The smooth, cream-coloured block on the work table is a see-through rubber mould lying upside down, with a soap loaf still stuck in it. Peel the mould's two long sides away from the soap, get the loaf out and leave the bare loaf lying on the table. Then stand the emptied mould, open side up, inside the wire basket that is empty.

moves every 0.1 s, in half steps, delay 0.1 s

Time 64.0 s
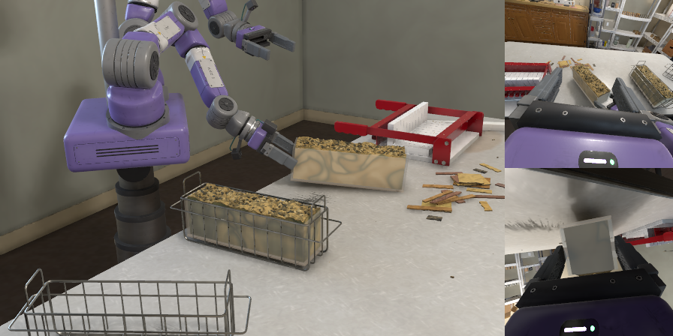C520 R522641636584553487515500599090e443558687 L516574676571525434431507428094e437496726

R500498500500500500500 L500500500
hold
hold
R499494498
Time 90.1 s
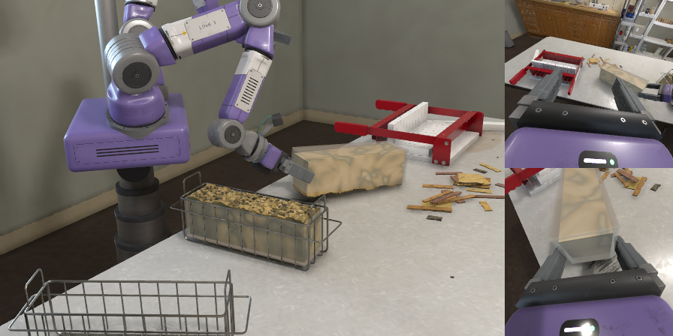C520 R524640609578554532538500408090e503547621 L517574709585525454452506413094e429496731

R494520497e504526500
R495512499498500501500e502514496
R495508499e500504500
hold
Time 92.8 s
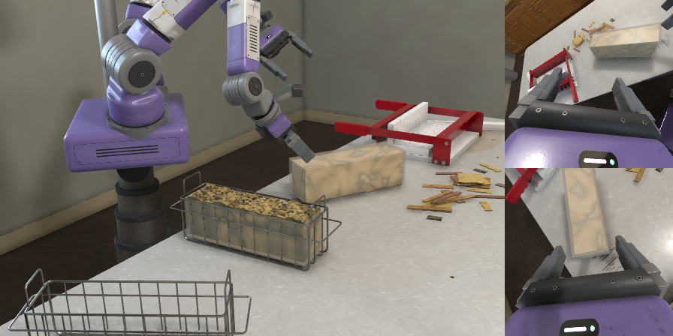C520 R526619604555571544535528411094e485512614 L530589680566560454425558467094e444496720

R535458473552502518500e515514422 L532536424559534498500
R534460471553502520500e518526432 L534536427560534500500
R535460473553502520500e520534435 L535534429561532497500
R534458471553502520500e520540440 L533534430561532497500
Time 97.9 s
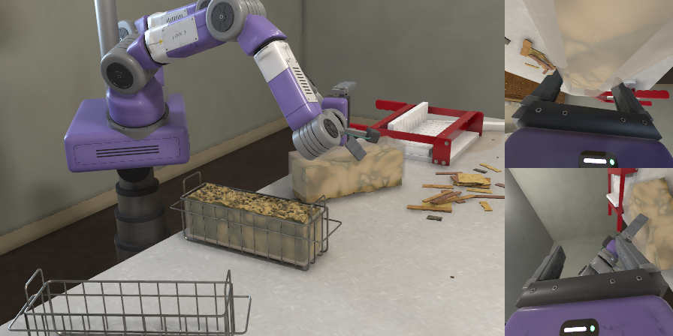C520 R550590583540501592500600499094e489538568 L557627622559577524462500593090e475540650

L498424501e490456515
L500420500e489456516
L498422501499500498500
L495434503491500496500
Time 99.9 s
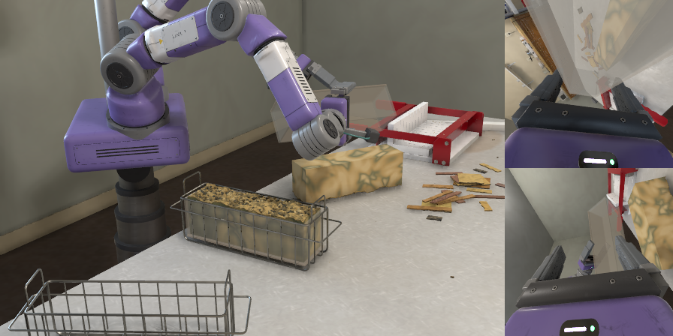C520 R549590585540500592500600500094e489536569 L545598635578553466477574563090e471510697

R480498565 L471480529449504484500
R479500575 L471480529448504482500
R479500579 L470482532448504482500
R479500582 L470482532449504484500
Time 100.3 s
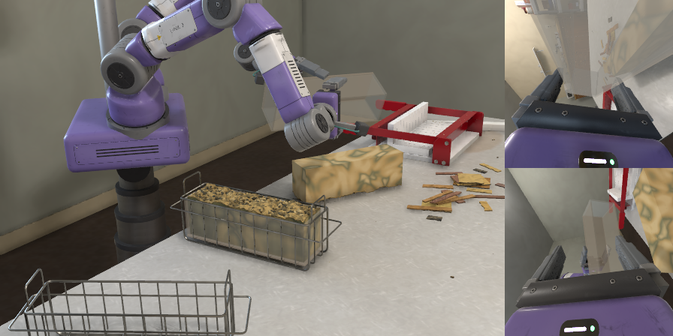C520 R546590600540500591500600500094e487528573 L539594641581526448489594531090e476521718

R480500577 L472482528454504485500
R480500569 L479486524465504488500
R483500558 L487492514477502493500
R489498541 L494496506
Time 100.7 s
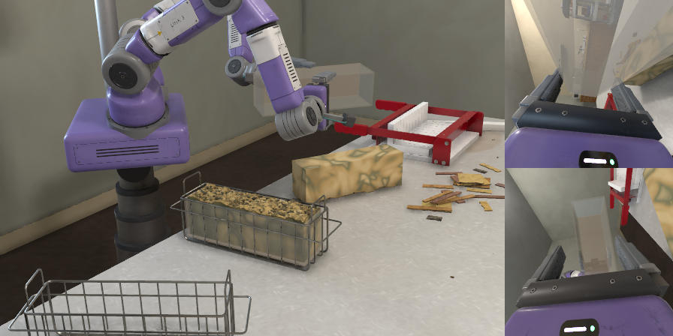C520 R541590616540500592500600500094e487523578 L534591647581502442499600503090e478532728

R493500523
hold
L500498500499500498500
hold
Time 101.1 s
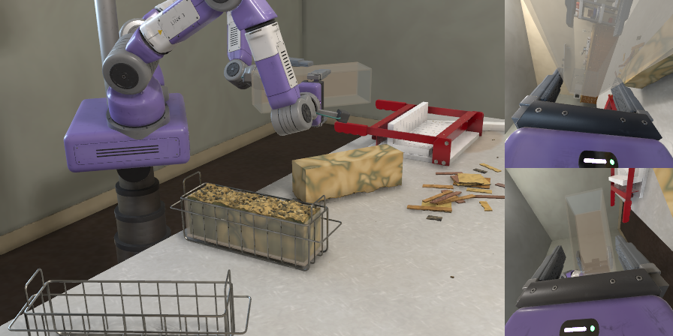C520 R540590620540501592500600499094e486522579 L533591648581501442500600500090e478532728

hold
R497500511503500501500
R494502525
R492502530
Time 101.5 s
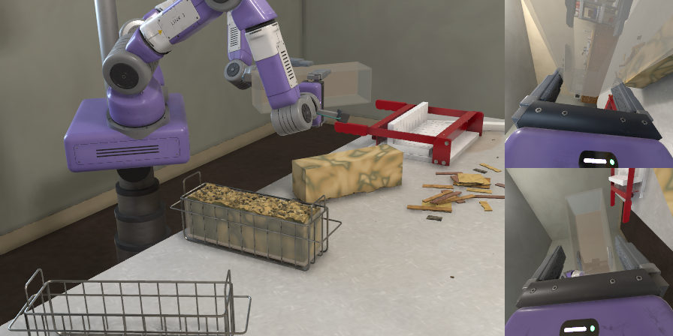C520 R540590622540500592500600501094e487523579 L533591648581500442500600500090e478532728

R493500527e505496516
R494500525
R495500519
hold
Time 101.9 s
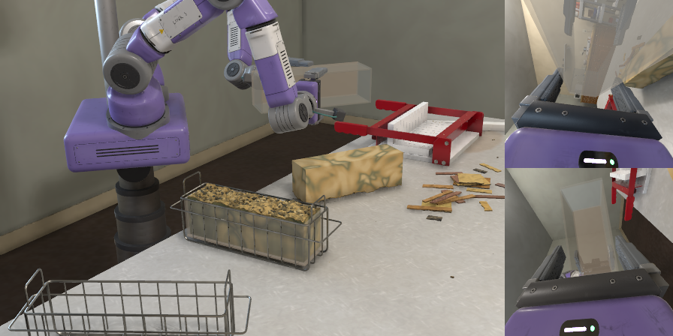C520 R538591628540500592500600501094e487522582 L533591648581500442500600500090e478532728

hold
R500500500
R500500500500500500460
R498500501500500500460
R498500501500500500460
R500498500
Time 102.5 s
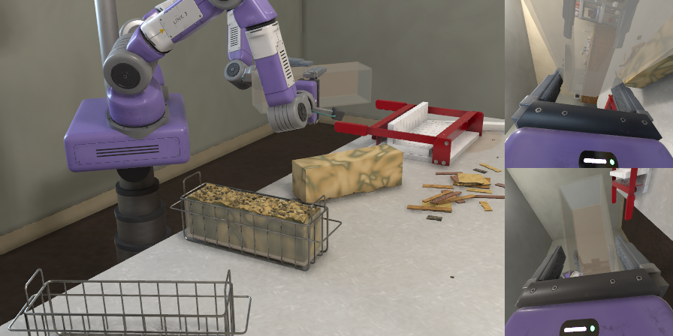C520 R538591628540500592500600501094e487522582 L533591648581500442500600500090e478532728

R500498500500500500460
R500498500500500500490
R500500500500500500490
R500500500500500500490
hold
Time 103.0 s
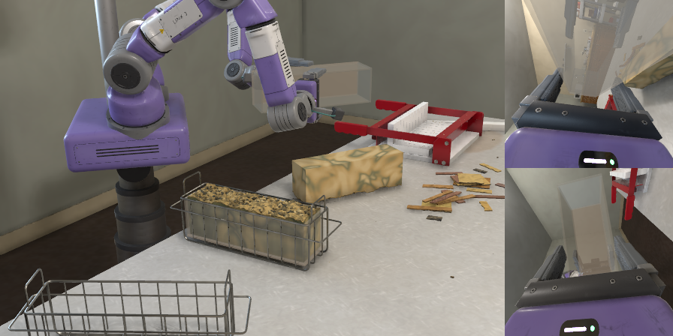C520 R538591628540500592500600500090e487522582 L533590648581500442500600500090e478532728

hold
hold
hold
L500498500500500500510
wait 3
R500498500503500501500
hold
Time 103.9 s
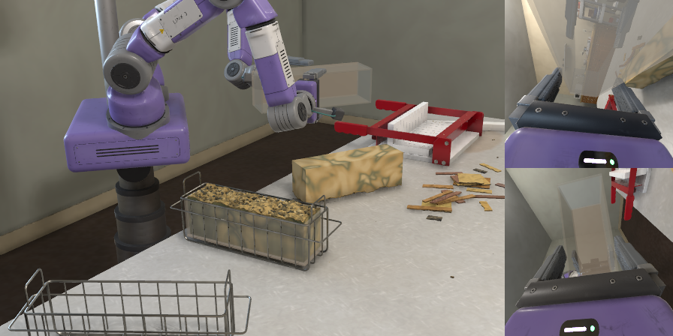C520 R538591628540500592500600500090e487522582 L534590648581500442500600500094e478532728

L498500504
L496500509
R501496497 L494500522
R503496489 L491500536
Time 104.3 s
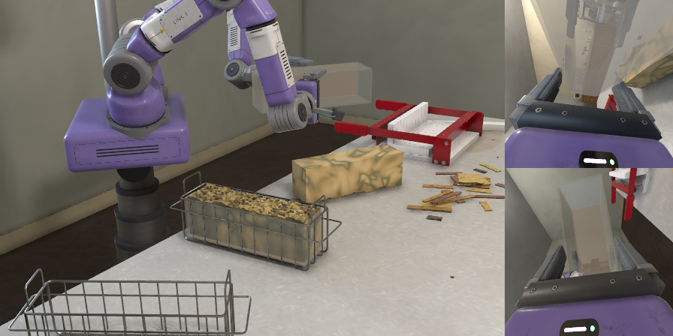C520 R538591628540500592500600500090e487522582 L533590649581500442500600500094e477532730

R503498473500500500500 L483502547
R503498457497500499500 L476502558
R493496441495502499500 L470500564
R478496427487504498500 L466500569
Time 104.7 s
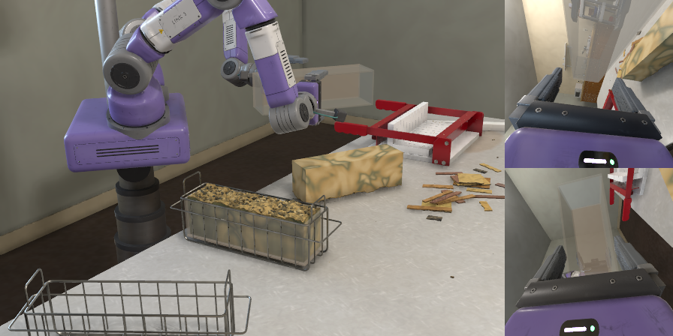C520 R539591621540502592500600498090e486521579 L529590660581500442500600500094e470529738

R462494416480504498500 L463500568
R449492409474504499500 L463498563
R444490405471504498500 L470498552
R442490404470504497500 L480500537
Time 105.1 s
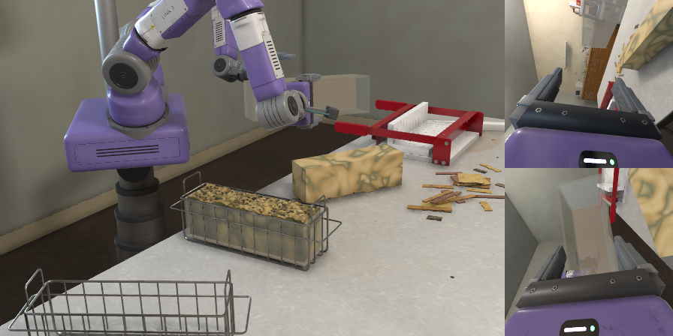C520 R530590603542518589501598480090e476513574 L522590674581500442500600500094e461526746

R441492403470504497500 L489502520
R442494402470504497500 L495500507
R442492402470504497500
R442492402470504497500e458480492
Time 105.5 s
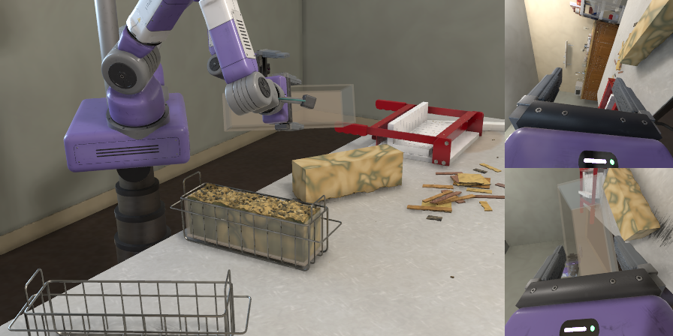C520 R518589582545538581503590457090e464506571 L519590678581500442500600500094e459526747

R442492402470504497500
R442492402470504497500
R444492401470506497500
R442492402470506497500
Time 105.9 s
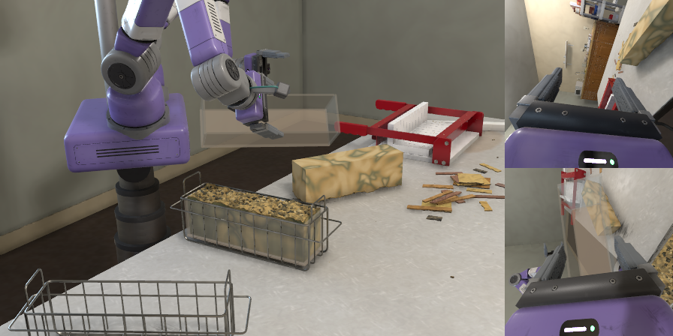C520 R505587561548554569503577436090e455502569 L519590677581500442500600500094e459526747

R441490400470504497500
R441490400468504498500
R443490399468504498500
R443490399470506497500
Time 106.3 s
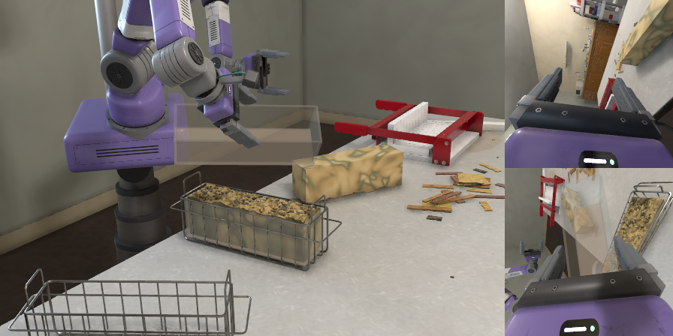C520 R493586539552568552502560420090e450501567 L519590677581500442500600500094e459526747

R441490400470504497500
R441490400467504496500
R443490399468504498500
R443488399468506498500
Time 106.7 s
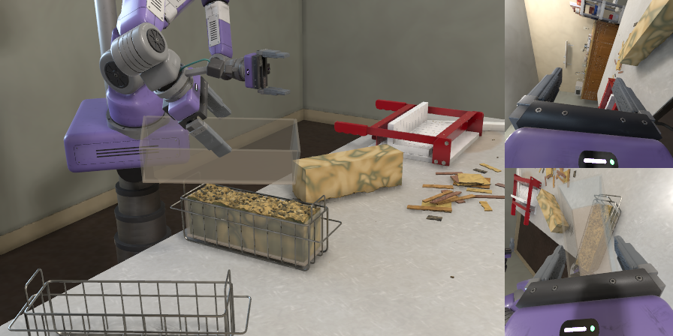C520 R481584517555577533502539408090e448504563 L519590677581500442500600500094e459526747

R443488399468506498500
R441488400467504496500
R442490402470504497500
R447498406471504498500
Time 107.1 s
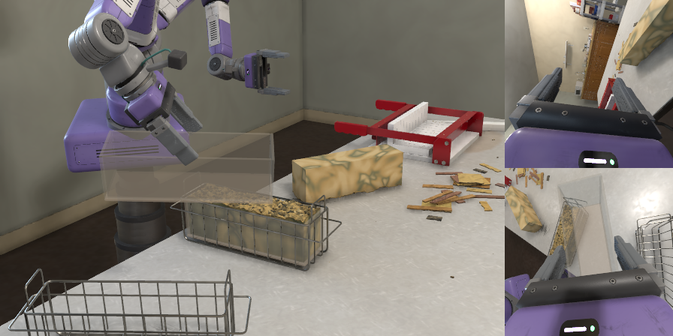C520 R468582496557581513499516401090e447509556 L519590677581500442500600500094e459526747

R454510413473504497500
R459520422475504496500
R462528427477504497500
R464532431478504499500
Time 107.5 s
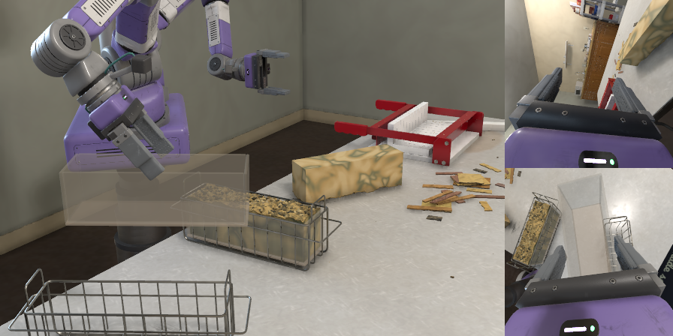C520 R458585478559580496497497400090e445517548 L519590677581500442500600500094e459526747

R465534432480504498500
R467532436480504498500
R471526447483502498500
R481516463488502500500e495532480
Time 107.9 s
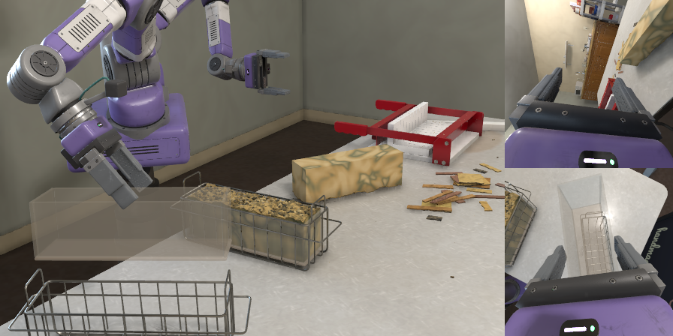C520 R451592464560578483495482402090e442526540 L519590677581500442500600500094e459526747

R491508480493502500500e500520488
Re500506496
hold
R498496501
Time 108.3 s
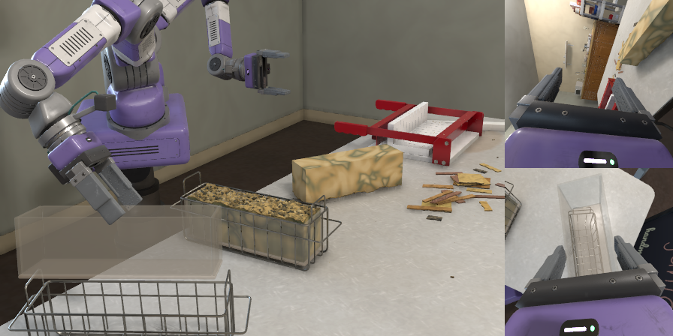C520 R449594460560577479494478403090e442529539 L519590677581500442500600500094e459526747

hold
R502502503
R505510509499502498500
R506522510
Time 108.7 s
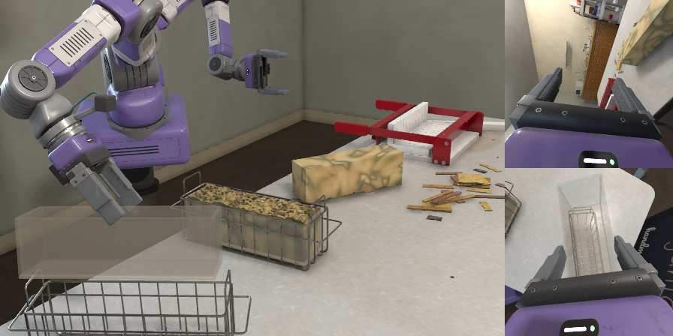C520 R450596461560577478493478403090e442528539 L519590677581500442500600500094e459526747

R504532507
R502538503
R498540501
R498534501
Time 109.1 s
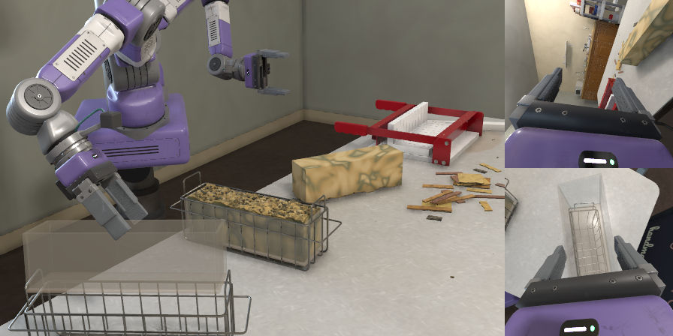C520 R450604461560577478493478403090e443531538 L519590677581500442500600500094e459526747

R499522503
R500510504500500500500
R500504507504500500500
R499502503509500499500
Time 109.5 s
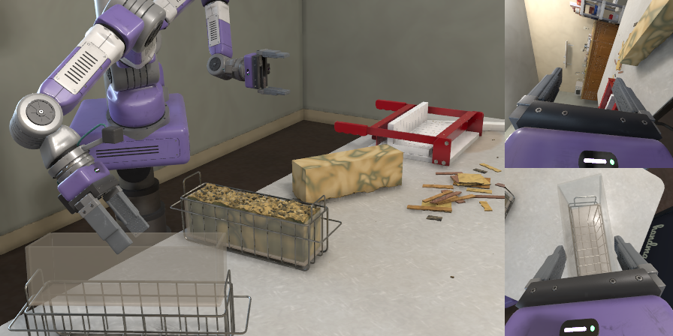C520 R450608462560577479493479402090e443533537 L519590677581500442500600500094e459526747

R498502497515500498500
R499504494518500499500
R498504492518500499500
R500502493517500497500
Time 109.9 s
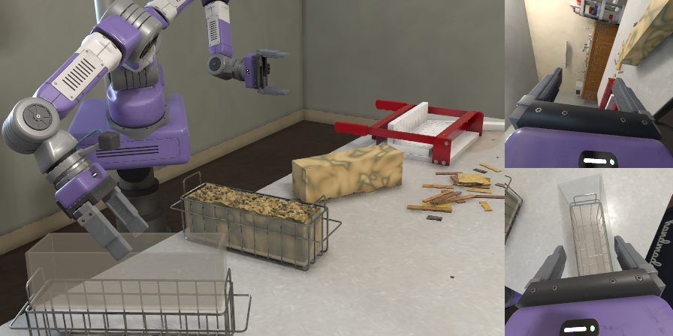C520 R450609461561579489493491401090e440539534 L519590677581500442500600500094e459526747

R499502494515500498500
R498506497511500498500
R497508499
R501514502
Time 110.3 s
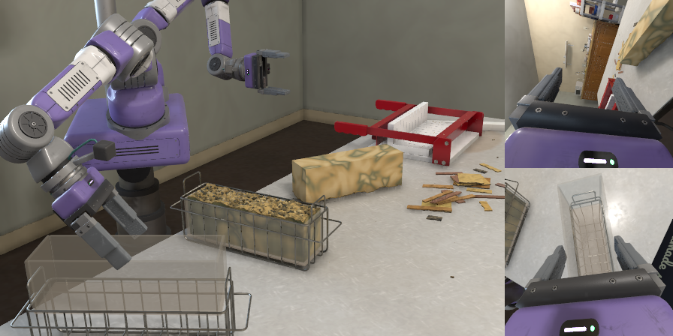C520 R450610460561579496493500400090e437545531 L519590677581500442500600500094e459526747

R501524502
R500534500
R498542501
R500544500
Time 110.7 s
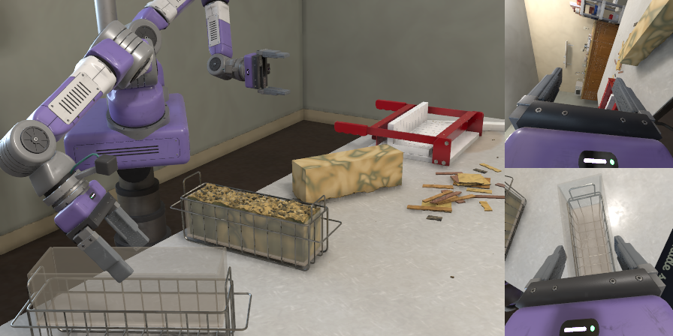C520 R450618460561579495493500400090e437549530 L519590677581500442500600500094e459526747

R500540500
R500532500
R498522501
R498512501
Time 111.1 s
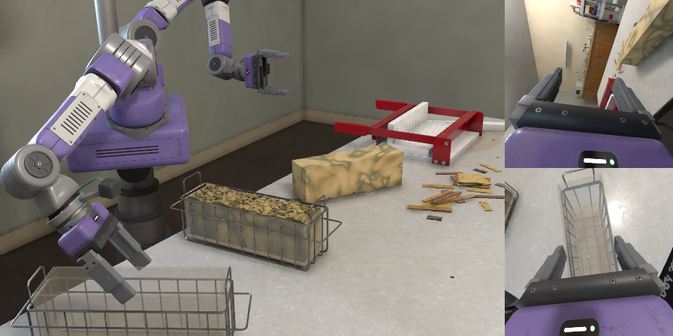C520 R450626460562579495493499400090e436554529 L519590677581500442500600500094e459526747

R498508501
hold
hold
hold
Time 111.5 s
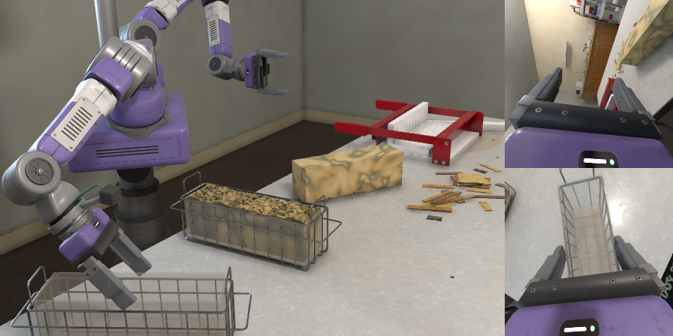C520 R450627460561579495493499400090e436554529 L519590677581500442500600500094e459526747

hold
R500498500
R500500500500500500510
hold
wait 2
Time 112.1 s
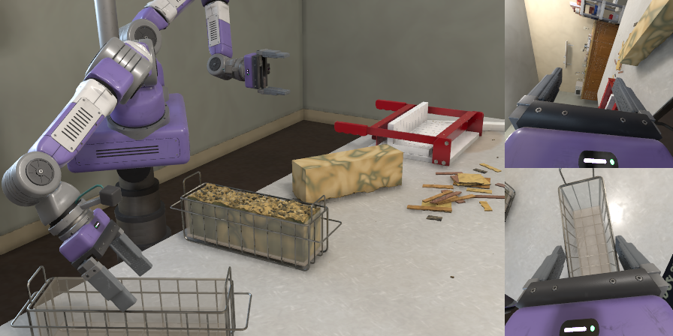C520 R450627460561579495493499400094e436554529 L519590677581500442500600500094e459526747

hold
L500500500
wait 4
R500496500
R500486500
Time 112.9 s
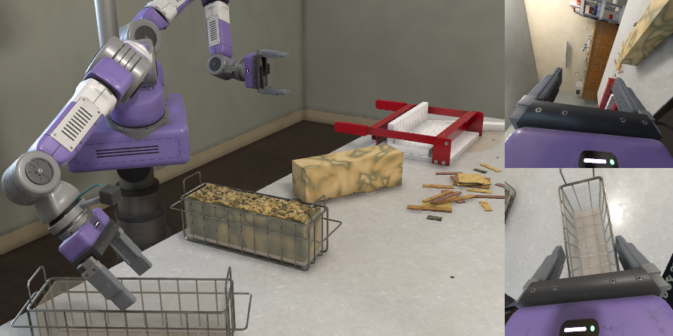C520 R450627460561579495493499400094e436554529 L519590678581500442500600500094e459526747

R501472502
R499456503
R499442510e511460507
R496432521e520448514
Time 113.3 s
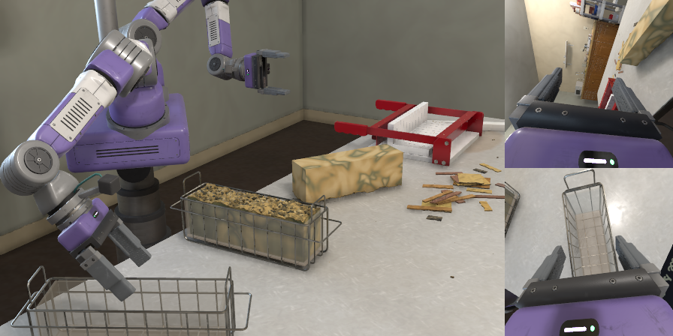C520 R450620460561579495493499400094e437548531 L519590678581500442500600500094e459526747

R497426534
R495422547
R493424555
R492428553
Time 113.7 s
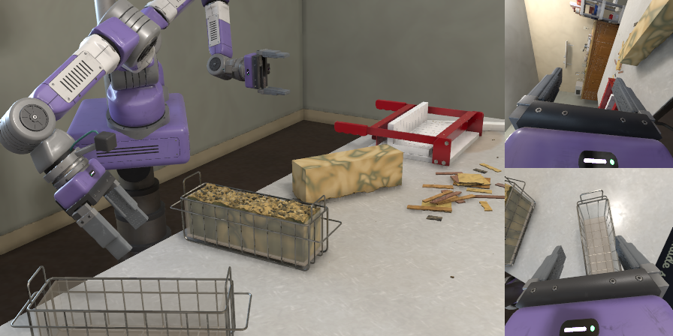C520 R449604468562579495493499400094e442531537 L519590678581500442500600500094e459526747

R494440545
R496456533
R498476517
R499492505
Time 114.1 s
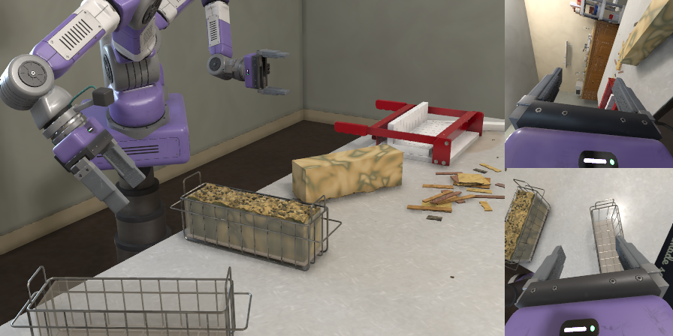C520 R448593477561579495493499400094e442521544 L519590678581500442500600500094e459526747

hold
R500500500
hold
hold
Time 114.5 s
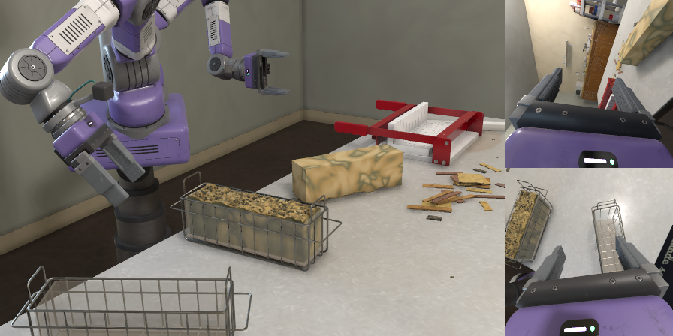C520 R447592477561579495493499400094e442521544 L519590678581500442500600500094e459526747

hold
hold
hold
hold
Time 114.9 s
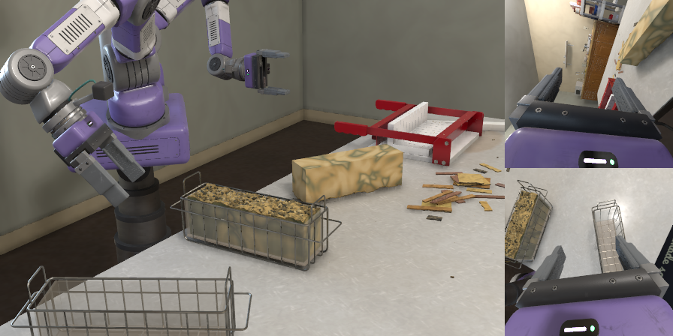C520 R447592477561579495493499400094e442521544 L519590678581500442500600500094e459526747

done
